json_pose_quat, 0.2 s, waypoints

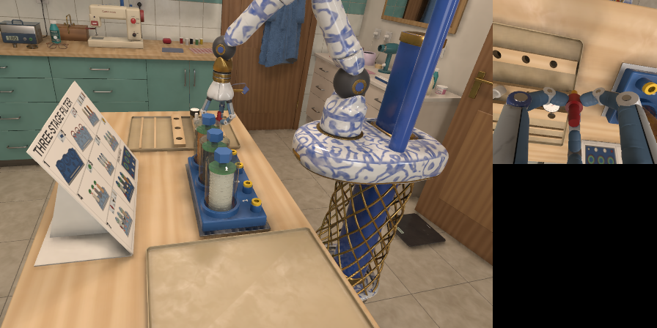R 458 -134 105, 3 0 -100, 38 93 1, 18, tips 0 -19 131, 15 8 132, -14 8 131. Base. Camera 694 920 552, -28 -83 -49, -96 27 9
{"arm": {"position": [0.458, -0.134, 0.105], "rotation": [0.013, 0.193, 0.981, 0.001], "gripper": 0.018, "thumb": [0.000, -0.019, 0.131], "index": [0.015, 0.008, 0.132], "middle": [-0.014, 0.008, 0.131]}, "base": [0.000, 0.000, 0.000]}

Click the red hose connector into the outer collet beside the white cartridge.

{"arm": {"position": [0.431, -0.078, 0.107], "rotation": [0.019, 0.167, 0.986, 0.001], "gripper": 0.004, "thumb": [0.000, -0.008, 0.125], "index": [-0.001, -0.001, 0.119], "middle": [0.000, 0.000, 0.121]}}
